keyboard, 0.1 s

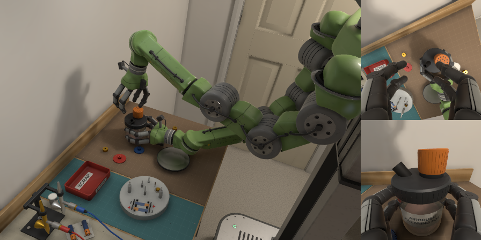R -95 777 946, -92 12 38, 38 0 93, 73, tips 18 -44 146, 18 45 147, -18 46 146, -18 -45 146. L -109 639 908, -15 99 4, 69 8 72, 59, tips 18 38 147, 18 -37 146, -18 -37 146, -18 37 146. Base. Camera 828, 7 60 80, 99 -12 0

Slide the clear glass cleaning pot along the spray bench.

R> x15 L> d6 r1 w12 k1 e2 l2
